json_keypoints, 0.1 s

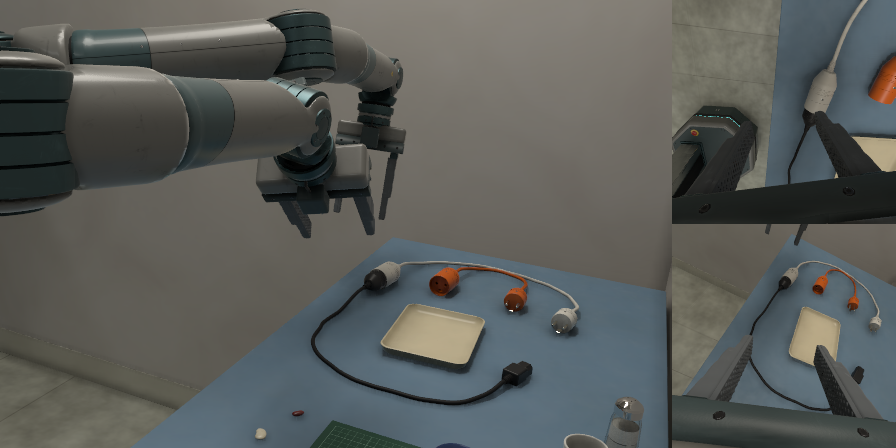R 555 349 1037, -2 75 -66, 97 18 17, 76. L 460 750 942, -1 -21 -98, 98 20 -5, 76. Camera 857 -525 1330, -31 90 -30, 93 35 7
{"right": {"points": [557.6, 259.3, 1116.9, 508.1, 340.1, 1028.9, 601.3, 357.9, 1045.5]}, "left": {"points": [461.3, 775.7, 1059.5, 507.3, 759.6, 939.8, 413.1, 740.5, 944.8]}}

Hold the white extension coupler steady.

{"right": {"points": [540.6, 296.9, 1100.9, 500.8, 395.2, 1027.0, 596.7, 394.1, 1036.7]}, "left": {"points": [513.4, 787.9, 1032.9, 558.5, 758.8, 915.3, 462.2, 758.9, 917.8]}}
